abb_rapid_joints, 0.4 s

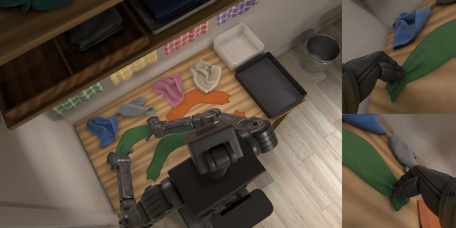R joints 41 -4 -83 52 4 -56 81, 511 74 814, 0 0 -100, 100 0 0, 0, tips 14 30 105, 18 42 106, 6 42 106, -11 38 102, -23 40 91. L joints 0 33 -21 88 -1 -54 61, 459 339 815, 0 0 -100, -87 -49 0, 0, tips 13 -33 106, 19 -44 106, 5 -44 107, -11 -38 102, -23 -40 91. Torso joints 885. Base. Camera -47 126 2288, 36 -11 -93, -52 -85 -10
T_ROB_R: MoveAbsJ [40.7,-3.8,-82.9,51.8,3.9,-56.3,80.9], vmax, fine, tool0;
T_ROB_R: g_MoveTo 0.2;
T_ROB_R: Set_thumb [13.7,29.5,104.9];
T_ROB_R: Set_index [18.3,42.5,105.6];
T_ROB_R: Set_middle [6.3,42.1,105.5];
T_ROB_R: Set_ring [-10.7,38.0,102.3];
T_ROB_R: Set_little [-22.8,39.9,91.3];
T_ROB_L: MoveAbsJ [-0.1,33.0,-21.2,88.1,-1.3,-54.3,60.7], vmax, fine, tool0;
T_ROB_L: g_MoveTo 0.0;
T_ROB_L: Set_thumb [13.3,-33.4,106.0];
T_ROB_L: Set_index [18.6,-44.4,106.2];
T_ROB_L: Set_middle [5.4,-43.9,106.6];
T_ROB_L: Set_ring [-10.6,-38.1,101.8];
T_ROB_L: Set_little [-22.8,-39.6,91.3];
Set_torso [884.8];
Set_base [0.0,0.0,0.0];

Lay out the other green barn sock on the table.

T_ROB_R: MoveAbsJ [42.6,1.6,-84.3,64.0,6.5,-63.0,81.1], vmax, fine, tool0;
T_ROB_R: g_MoveTo 0.0;
T_ROB_R: Set_thumb [17.3,64.4,85.7];
T_ROB_R: Set_index [15.0,21.5,94.4];
T_ROB_R: Set_middle [3.9,31.3,99.6];
T_ROB_R: Set_ring [-10.7,37.8,102.2];
T_ROB_R: Set_little [-23.1,40.2,91.7];
T_ROB_L: MoveAbsJ [-2.4,34.6,-19.9,96.3,-0.6,-60.3,61.2], vmax, fine, tool0;
T_ROB_L: Set_thumb [17.4,-73.9,84.4];
T_ROB_L: Set_index [15.4,-21.8,94.7];
T_ROB_L: Set_middle [4.0,-30.7,99.4];
T_ROB_L: Set_ring [-10.6,-38.4,102.2];
T_ROB_L: Set_little [-23.5,-40.4,92.2];
Set_base [0.1,0.0,0.0];
